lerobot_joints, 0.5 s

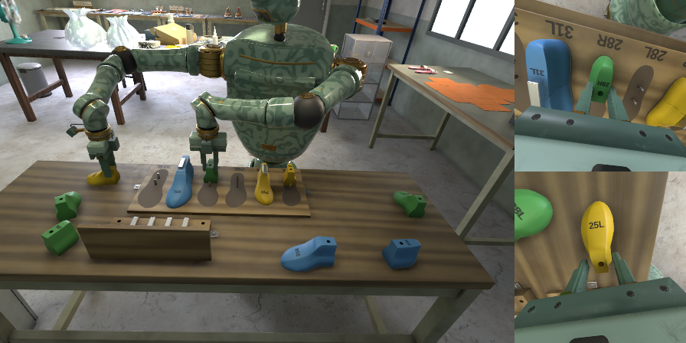R joints 105 77 -105 97 -118 91 -119, 477 -474 50, 0 0 -100, -93 -37 0, 43. L joints 100 -15 -97 82 118 -101 143, 391 -155 69, 0 0 -100, -24 97 0, 26. Torso joints 209. Base. Camera 1104 154 590, -80 -17 -57, -23 97 5
{"right_j1.pos": 105.4, "right_j2.pos": 77.4, "right_j3.pos": -105.3, "right_j4.pos": 96.9, "right_j5.pos": -118.3, "right_j6.pos": 90.6, "right_j7.pos": -119.1, "right_grip.pos": 39, "left_j1.pos": 100.1, "left_j2.pos": -15.1, "left_j3.pos": -97.0, "left_j4.pos": 82.4, "left_j5.pos": 118.0, "left_j6.pos": -101.0, "left_j7.pos": 142.9, "left_grip.pos": 24, "t1.pos": 208.8, "forward.pos": 0.0, "left.pos": 0.0, "turn_left.pos": 0.0}

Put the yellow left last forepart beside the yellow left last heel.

{"right_j1.pos": 105.5, "right_j2.pos": 77.4, "right_j3.pos": -105.2, "right_j4.pos": 97.1, "right_j5.pos": -118.5, "right_j6.pos": 90.8, "right_j7.pos": -118.9, "right_grip.pos": 14, "left_j1.pos": 100.1, "left_j2.pos": -15.1, "left_j3.pos": -97.0, "left_j4.pos": 82.4, "left_j5.pos": 118.1, "left_j6.pos": -101.0, "left_j7.pos": 143.0, "left_grip.pos": 39, "t1.pos": 208.8, "forward.pos": -0.1, "left.pos": 0.0, "turn_left.pos": 0.0}
